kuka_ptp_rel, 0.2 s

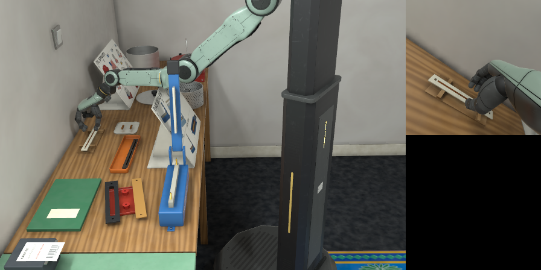R joints -18 41 45 13 -47 -21, 795 291 73, 5 3 -100, 83 55 6, 30, tips 19 31 148, 31 81 150, 8 80 149, -13 48 80. Torso joints 706. Base. Camera -689 1413 941, 54 -71 -46, -81 -59 -4

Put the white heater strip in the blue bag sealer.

PTP_REL {A1 0.00, A2 0.23, A3 -0.76, A4 0.13, A5 0.48, A6 -0.16}
GRIP(29.9)
SET_torso({t1 -9.7})
